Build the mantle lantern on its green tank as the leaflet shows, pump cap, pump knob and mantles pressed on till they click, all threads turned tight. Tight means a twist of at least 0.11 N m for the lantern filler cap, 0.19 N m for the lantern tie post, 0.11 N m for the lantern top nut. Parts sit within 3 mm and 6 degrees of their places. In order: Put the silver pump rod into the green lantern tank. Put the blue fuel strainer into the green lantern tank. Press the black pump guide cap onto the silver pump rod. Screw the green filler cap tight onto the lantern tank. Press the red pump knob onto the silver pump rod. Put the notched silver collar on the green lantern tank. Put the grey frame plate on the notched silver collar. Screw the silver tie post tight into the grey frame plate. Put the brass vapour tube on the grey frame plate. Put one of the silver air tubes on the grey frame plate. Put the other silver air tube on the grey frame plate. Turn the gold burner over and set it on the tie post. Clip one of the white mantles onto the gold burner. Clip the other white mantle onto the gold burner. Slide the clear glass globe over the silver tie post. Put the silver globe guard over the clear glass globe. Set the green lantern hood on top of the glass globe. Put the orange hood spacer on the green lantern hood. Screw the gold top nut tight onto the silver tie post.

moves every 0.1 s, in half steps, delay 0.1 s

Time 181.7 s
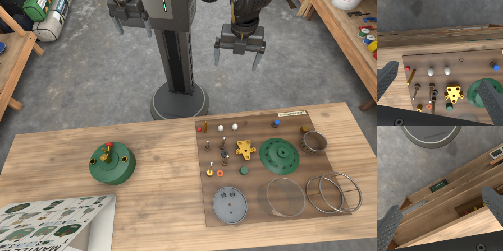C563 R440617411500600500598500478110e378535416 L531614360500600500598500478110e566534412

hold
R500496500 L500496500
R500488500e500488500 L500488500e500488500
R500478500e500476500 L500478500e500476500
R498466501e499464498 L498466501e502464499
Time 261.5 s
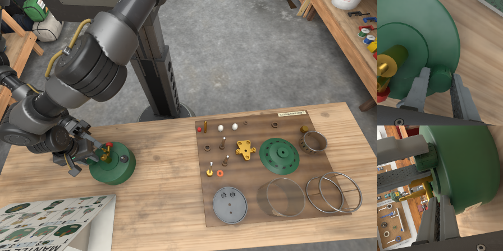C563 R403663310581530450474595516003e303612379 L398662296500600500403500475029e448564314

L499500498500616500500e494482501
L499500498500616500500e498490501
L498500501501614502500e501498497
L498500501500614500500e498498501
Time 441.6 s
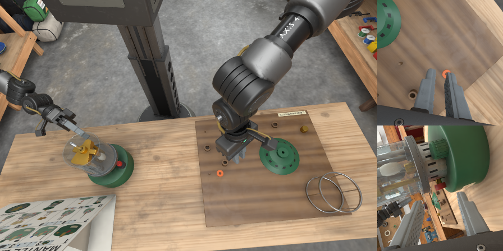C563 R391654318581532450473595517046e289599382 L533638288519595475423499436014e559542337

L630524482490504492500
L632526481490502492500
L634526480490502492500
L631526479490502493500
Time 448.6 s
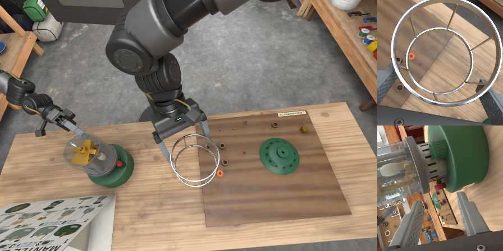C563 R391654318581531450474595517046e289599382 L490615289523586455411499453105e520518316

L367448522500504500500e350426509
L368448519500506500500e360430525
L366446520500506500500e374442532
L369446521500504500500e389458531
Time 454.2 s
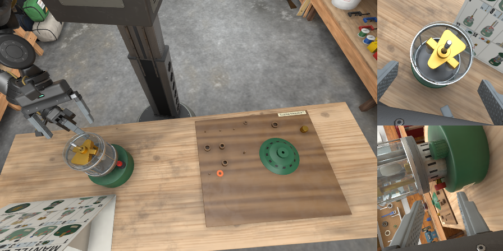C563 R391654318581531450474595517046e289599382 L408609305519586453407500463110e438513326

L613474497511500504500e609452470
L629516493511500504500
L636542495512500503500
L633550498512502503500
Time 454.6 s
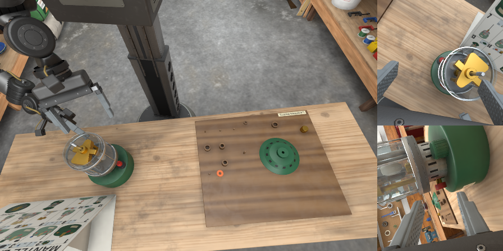C563 R391653318581531450473595517046e289599382 L430606305516590458407500463110e457501323

L630548500512502503500
L628546501512500503500
L630546500511500504500
L633548498511502504500
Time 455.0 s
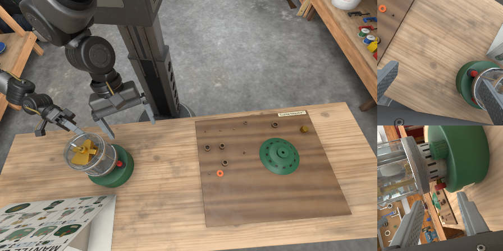C563 R391654318581531450474595517046e289599382 L456615304513593466407500464110e484508313

L632548499511502504500e673572504
L630548500510500502500e679576521
L630548500510500502500e677578544
L630546500511502504500e670578569
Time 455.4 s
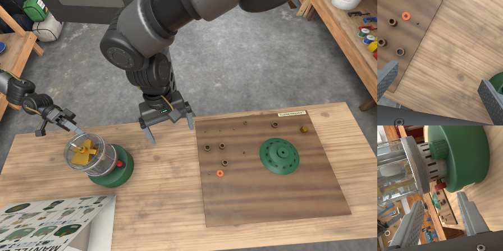C563 R391654318581532450473595517046e289599382 L483625304511596473406500465110e519521314

L630546500511502504500e661578587
L630546500511500504500e642576598
L629546498511500504500e617568600
L630546500511502504500e598558603
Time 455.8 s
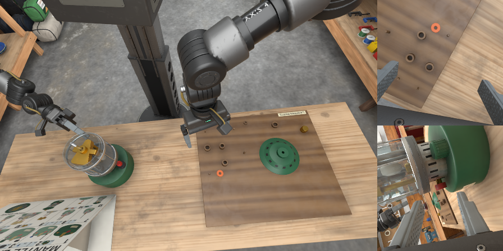C563 R391653318581532450473595517046e289599382 L509635304508598481406500466110e552537330

L632546499511502504500e577548595
L630544500510502502500e560540583
L627544499508502503500e541528565
L629544498509502505500
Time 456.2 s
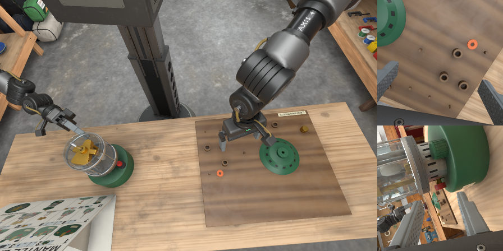C563 R391653318581532450473595517046e289599382 L536644304505599488406501467110e568547350

L629546498511502504500
L624544498510500502500
L613540497508500503500
L598534499505502502500
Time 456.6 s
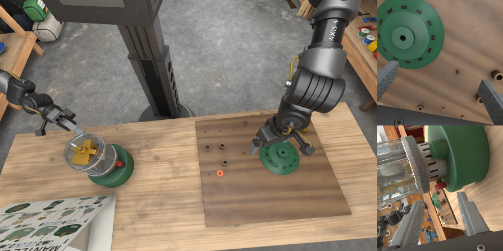C563 R391654318581532450473595517046e289599382 L562654304502600496405500467110e572551357

L581528498505502502500
L561522498504500500500
L539512500
L517506499502500499500
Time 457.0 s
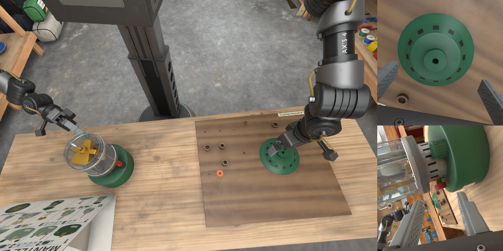C563 R391654318581532450473595517046e289599382 L577659303500600500405500468110e571554354

L504500500
hold
hold
hold
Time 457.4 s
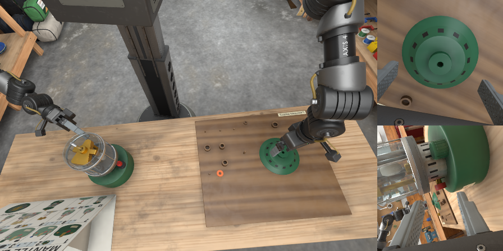C563 R391654318581531450473595517046e289599382 L578659303500600500405500468110e570554353

hold
L500520500500500500460
L500540500500500500460
L500550500500500500460
L499548498500500500460
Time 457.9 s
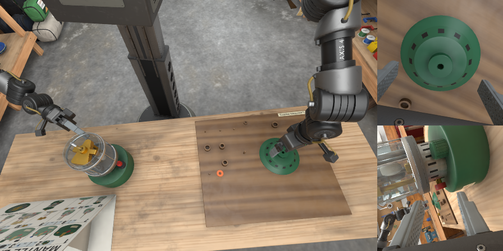C563 R391653318581531450473595517046e289599382 L578663303500600500405500468103e569556352

L502538499500500500465
L500528500
L500514500
hold
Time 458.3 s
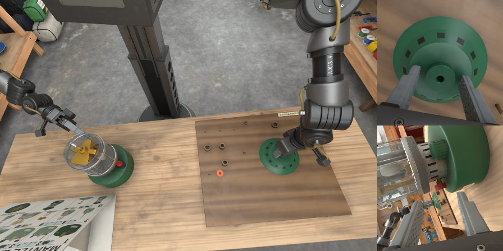C563 R391654318581532450473595517046e289599382 L578671303500600501405500468054e567560348

hold
hold
L500500500500500500460
L501500502500500500460
L501500502500500500460
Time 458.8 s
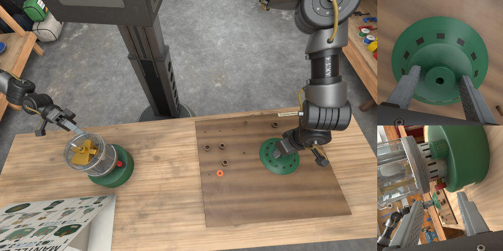C563 R391654318581531450473595517046e289599382 L578672303500600500405500468051e567561348

L498500501500500500460
hold
hold
L500492500
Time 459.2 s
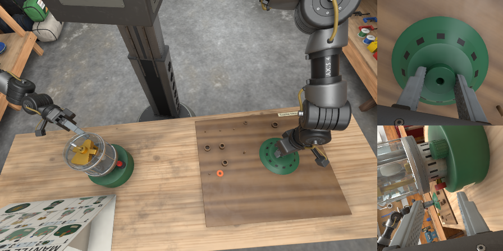C563 R391654318581531450473595517046e289599382 L578672303500600500405500468039e567561348

L500480500e509496514
L488468499
L467458500500500500500
L437450498500502500500
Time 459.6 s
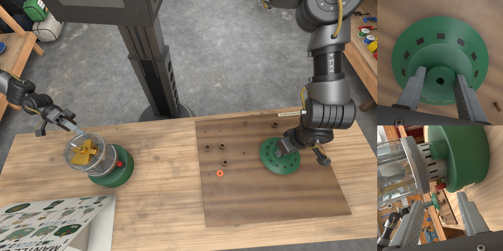C563 R391654318581532450473595517046e289599382 L578669303500600500405500468039e568560350

L408448496500502500500
L387446495500504500500
L378444492
L374440494501504502500
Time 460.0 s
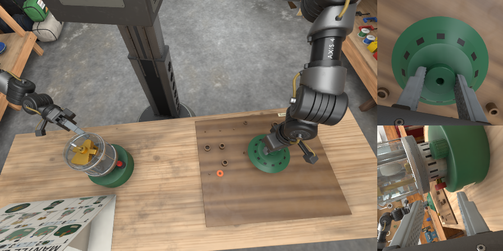C563 R391653318581531450473595517046e289599382 L561659302500600500405500470039e570555352

L374440494501504502500
L372442495e471472452
L371442493501502502500e462468441
L371440493503504501500e451470437
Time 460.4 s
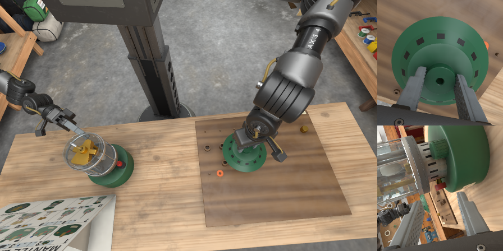C563 R391653318581531450473595517046e289599382 L536647301500600499404500472039e566551346

L371442493e442474432
L372442495500504500500e435460431
L371440493500504500500e420442427
L374440494e413436430
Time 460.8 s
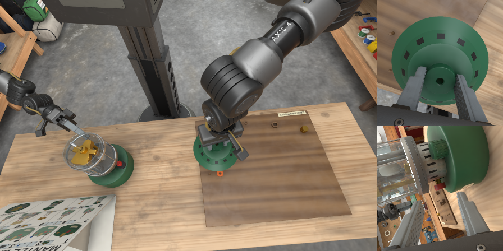C563 R391654318581532450473595517046e289600382 L510635299500600500403500474039e555545333

L374442494501504502500e403432437
L372440495e397436444
L374440494500504500500e396444451
L374438494e389440459
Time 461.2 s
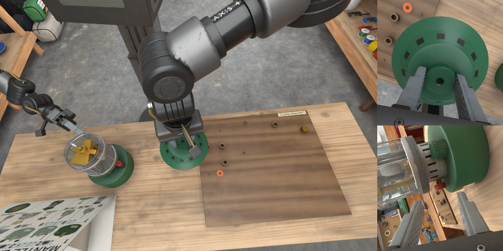C563 R391654318581531450473595517046e289599382 L484623298500600500403500477039e536531320

L374440494500504500500e386440469
L373440492e385448476
L374440494501504502500e389458483
L374440494e388462490
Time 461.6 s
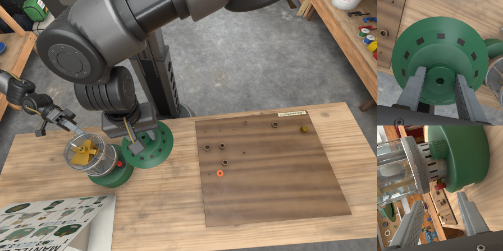C563 R391654318581531450473595517046e289599382 L459611297500600500402500479039e513520313

L374440494500504500500e384454501
L374442494e378448512
L377444495500504500500e381454519
L386466497e393480516
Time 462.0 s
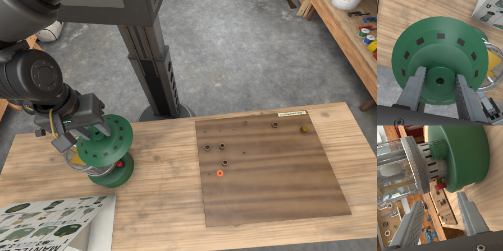C563 R391654317581531450473595517046e289599382 L433599295500600500402500481039e489511312

L403500496e407508508
L430534497498502501500e431528499
L464556494e461538492
L488558497e485538487
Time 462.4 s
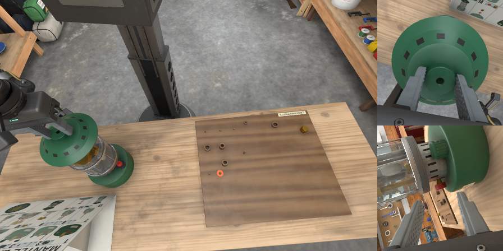C563 R391653318581531450474595517046e289599382 L413598295500600500402500483039e469510314

L500546500e497530488
L503528501e501518493
hold
hold
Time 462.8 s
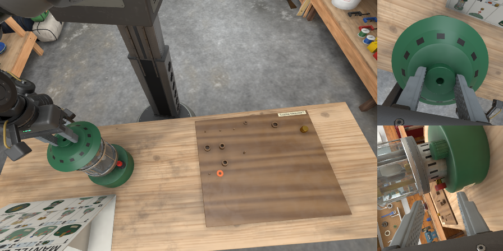C563 R391654317581532450473595517046e289599382 L411608294500600500401500483039e467517312

hold
hold
L503502501
L503506501503500501500
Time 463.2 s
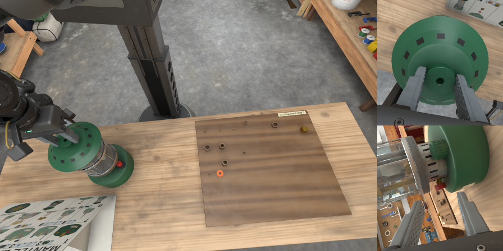C563 R391654318581531450474595517046e289599382 L411608294500600500401500483039e467517312

L501508502
L500508500500500500500
L500508500
L500510500
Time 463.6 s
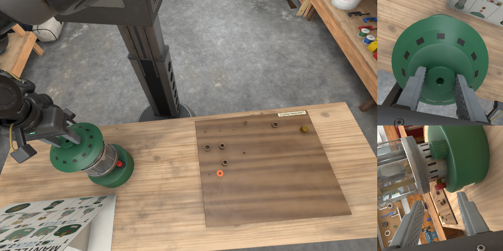C563 R391654318581531450473595517046e289599382 L411610294500600501401500483039e467518311

L500512500
L501516502
L501520502
L501522502
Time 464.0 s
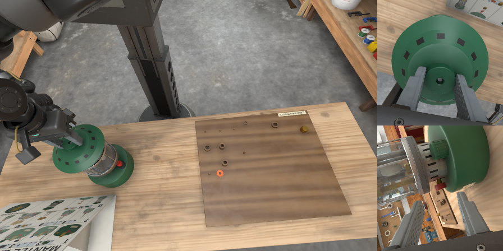C563 R391654318581531450473595517046e289599382 L411613294500600500401500483039e467520311

L500520500
L500516500
hold
hold
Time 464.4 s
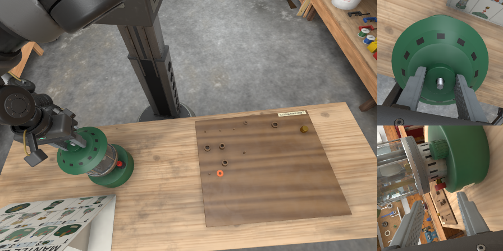C563 R391654318581531450473595517046e289599382 L411617294500600501401500483039e466523310

L501502502500500500512
hold
hold
hold
L500494500
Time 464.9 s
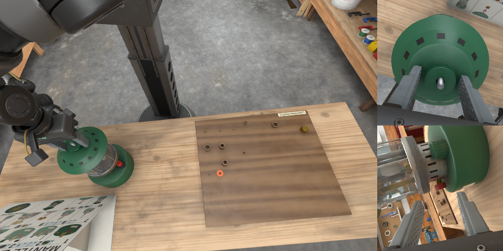C563 R391654318581531450473595517046e289599382 L411617294500600501401500483051e466523310

L500474500
L502448499
L514424498
L534416498
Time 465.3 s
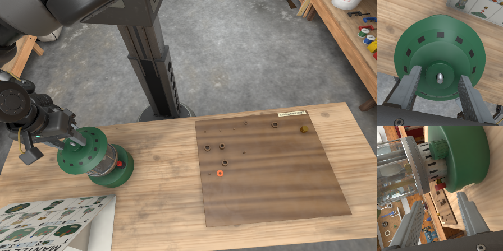C563 R391654318581531450474595517046e289599382 L411612294500600501401500483051e467520311

L569460497500502500500e570462503
L602516493500504500500
L620558489
L618574490502504499500
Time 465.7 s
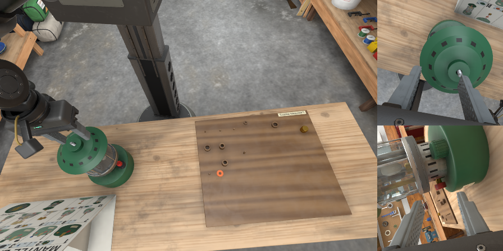C563 R391653318581531450474595517046e289599382 L424604293500600500401500484051e480513311

L615580491502504499500
L613578492500504500500
L611576493e590544500
L614576494500504500500e587542506
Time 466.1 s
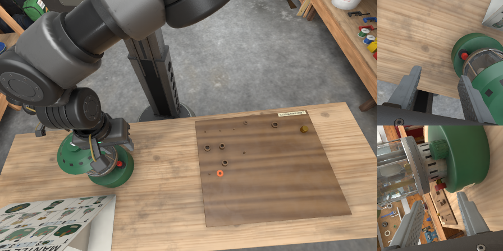C563 R391654317581532450473595517046e289599382 L447620291499600501401500487051e500523309

L614576494500504500500
L615578491e593564515
L613578492497504499500e591568520
L613578492e589574527
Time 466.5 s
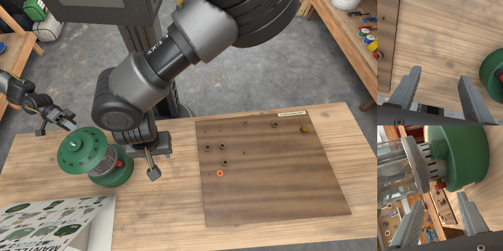C563 R391653318581531450473595517046e289599382 L470635290499600501401499489051e518533311

L613578492500504500500e586574533
L613576492500504500500e578572537
L609574492
L604570492497502499500
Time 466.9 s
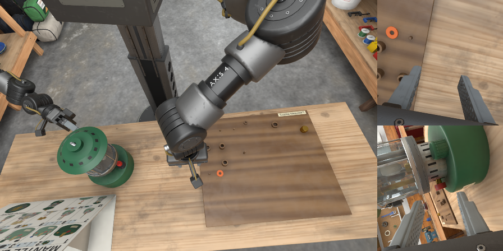C563 R391653318581531450473595517046e289599382 L494651288500600501400500492051e535548317

L594564494e543544531
L577552495500502500500e536542530
L562542496500502500500
L544530495
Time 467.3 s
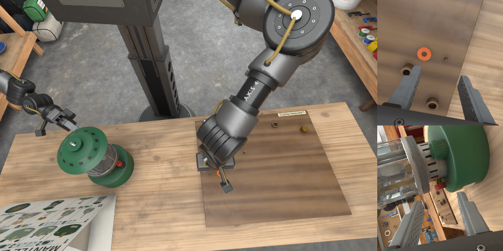C563 R391654318581532450473595517046e289599382 L513665287500600500400500494051e544557323

L523516498
hold
L500500500
hold
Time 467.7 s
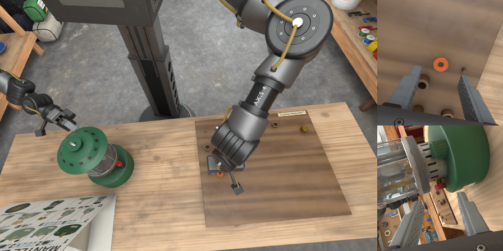C563 R391654318581532450473595517046e289599382 L519669286500600500400500494051e546560325

hold
L499516498500502500487
L497534499
L498542501
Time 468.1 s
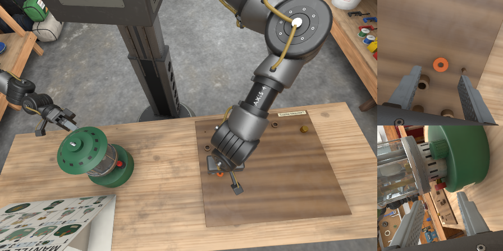C563 R391653318581531450473595517046e289599382 L519670286500600500400500495051e546560325

L498540501
L500534500
L500524500
L500512500
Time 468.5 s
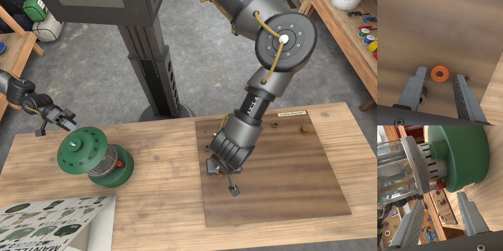C563 R391654318581532450473595517046e289599382 L519678286500600500400500495038e543566324

L500504500
hold
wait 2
L500500500500500500462
hold
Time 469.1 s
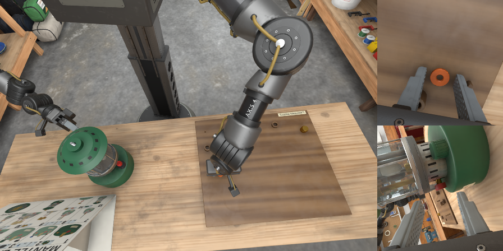C563 R391654318581531450473595517046e289599382 L519680286500600500400500495038e542567324

hold
hold
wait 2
L500498500
L500486500
